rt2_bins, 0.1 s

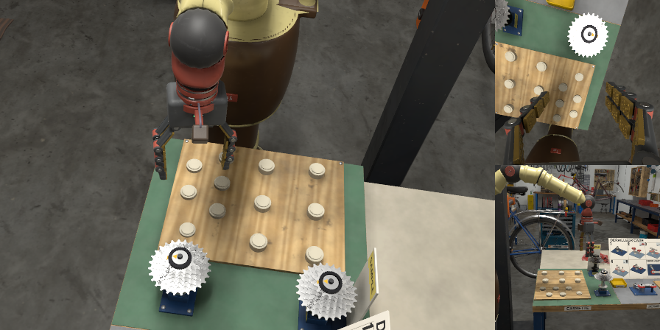R 702 -25 264, 1 0 -100, 25 -97 0, 100. Base. Camera 1315 48 1023, -64 2 -77, -8 99 10

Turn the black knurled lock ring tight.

1 128 128 128 128 128 128 62 128 128 128
